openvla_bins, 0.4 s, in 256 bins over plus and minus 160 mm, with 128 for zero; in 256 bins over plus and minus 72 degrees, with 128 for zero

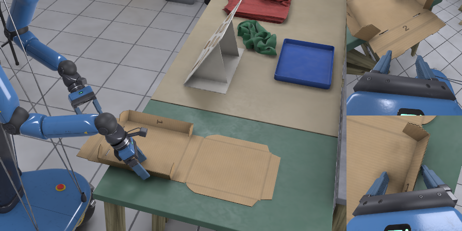R -105 180 1738, 52 68 52, 15 52 -84, 89. L -319 11 1957, 47 88 -10, -85 42 -31, 65. Base. Camera 1999, 3 -80 -60

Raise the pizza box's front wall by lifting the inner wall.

128 128 128 128 128 128 243 111 155 150 131 141 126 177 128 128 128
